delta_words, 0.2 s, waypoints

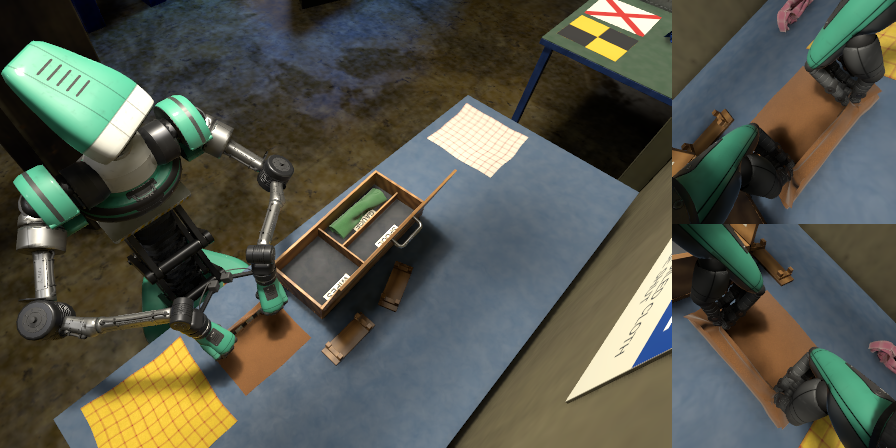R -296 1206 425, -20 96 22, 85 28 -44, 0, tips 15 38 123, 21 48 125, 4 46 125, -13 47 121, -28 49 109. L -188 1206 528, -21 95 21, -44 -28 85, 0, tips 15 -42 122, 22 -50 126, 5 -42 123, -12 -43 120, -27 -49 109. Base. Camera 2069, 2 82 57, 100 -2 0

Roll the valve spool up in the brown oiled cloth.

R right 4 down 5 near 7 tipleft 2t505534482i497478489m502491494r500500500l500501500 L right 6 down 5 near 4 tipaway 0t505470483i496524488m501505497r500500500l500499500 B500500500
